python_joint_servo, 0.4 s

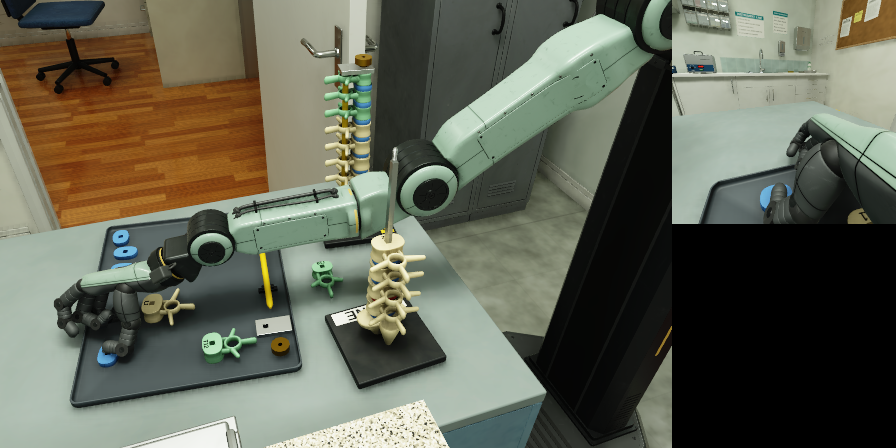R joints 6 47 39 1 -27 43, 951 -49 17, 49 37 -79, 75 -63 17, 29, tips 22 23 128, 22 90 130, 8 52 89, -13 48 80. Torso joints 542. Base. Camera 766 610 686, -26 -75 -60, -95 32 0
arm.servo_j([0.106, 0.820, 0.677, 0.014, -0.479, 0.756])
arm.gripper.move(0.029)
arm.move_thumb(0.022, 0.023, 0.128)
arm.move_index(0.022, 0.090, 0.130)
arm.move_middle(0.008, 0.052, 0.089)
arm.move_ring(-0.013, 0.048, 0.080)
torso.move(0.542)
base.move(0.000, 0.000, 0.000)

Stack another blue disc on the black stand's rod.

arm.servo_j([0.084, 0.685, 0.920, -0.032, -0.590, 0.804])
arm.move_ring(-0.013, 0.047, 0.080)
